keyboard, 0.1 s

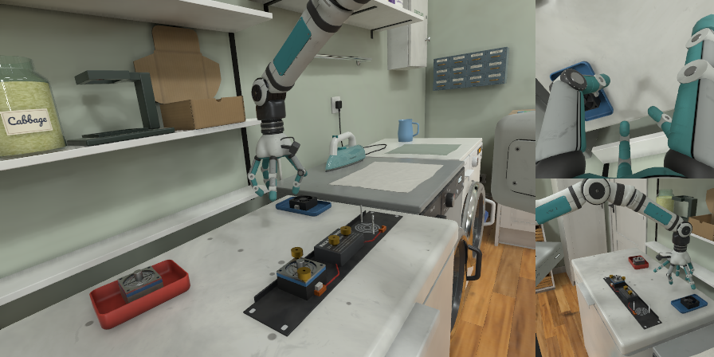R 4 222 772, -1 100 -1, -90 0 43, 79, tips 0 -47 146, 113 -36 130, 28 38 146, -28 38 146, -113 -37 129. Base. Camera 313, -3 24 97, 99 11 0

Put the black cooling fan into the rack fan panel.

> d16 w18 e4
